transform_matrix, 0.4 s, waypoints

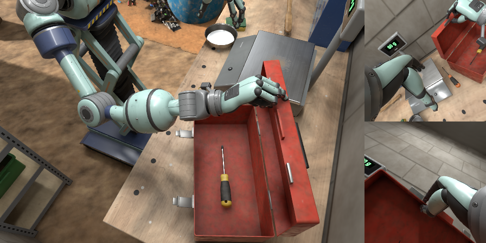R 794 -260 333, 93 23 -29, 27 14 95, 0, tips 16 35 123, 17 51 123, 7 45 63, -10 43 56. L 557 -30 326, 0 0 -100, -100 0 0, 96, tips 15 12 123, 21 -106 124, 4 -106 125, -13 -107 122. Camera 737 -658 803, -24 46 -85, 91 41 -4
right matrix: -0.257 0.266 0.929 0.794 0.964 0.135 0.228 -0.260 -0.065 0.954 -0.292 0.333; gripper: 0.000; thumb: 0.016 0.035 0.123; index: 0.017 0.051 0.123; middle: 0.007 0.045 0.063; ring: -0.010 0.043 0.056
left matrix: 0.001 -1.000 0.003 0.557 -1.000 -0.001 0.002 -0.030 -0.002 -0.003 -1.000 0.326; gripper: 0.096; thumb: 0.015 0.012 0.123; index: 0.021 -0.106 0.124; middle: 0.004 -0.106 0.125; ring: -0.013 -0.107 0.122

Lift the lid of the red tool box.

right matrix: -0.263 0.364 0.893 0.839 0.961 0.180 0.210 -0.244 -0.085 0.914 -0.397 0.323; thumb: 0.016 0.038 0.121; index: 0.019 0.040 0.119
left matrix: 0.001 -1.000 0.002 0.557 -1.000 -0.001 0.002 -0.030 -0.002 -0.002 -1.000 0.326
